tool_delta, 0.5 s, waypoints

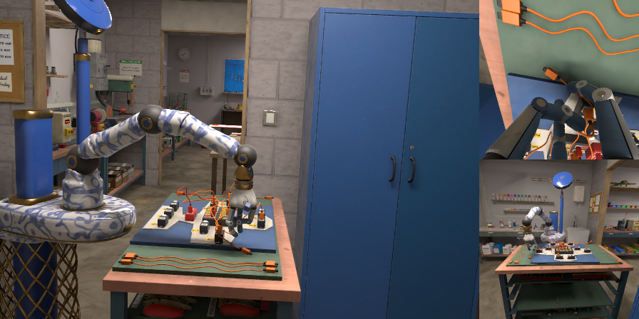R 26 465 1462, 0 100 8, -93 -3 36, 32, tips 0 28 102, 19 11 147, -19 11 147. Base. Camera 555, 1 15 99, 100 -4 0

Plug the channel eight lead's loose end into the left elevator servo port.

R495496509547517541499t500500500i500500500m500500500 B500500500
